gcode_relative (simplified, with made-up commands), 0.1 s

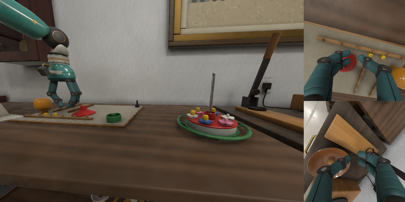R 694 -243 160, 25 31 -92, 37 85 39, 15, tips 0 -17 145, 12 16 147, -12 16 147. L 331 542 67, 0 0 -100, -57 82 0, 17, tips 0 18 146, 12 -17 147, -12 -17 146. Base. Head 31 10. Camera 172 48 146, 84 51 -17, 52 -85 0

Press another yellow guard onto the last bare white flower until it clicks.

T1 G91 G1 X0.0 Y0.0 Z0.0 A0.0 B0.0 C0.0 S15.3
T2 G91 G1 X-4.1 Y13.2 Z-0.8 A0.1 B0.1 C1.8 S17.6
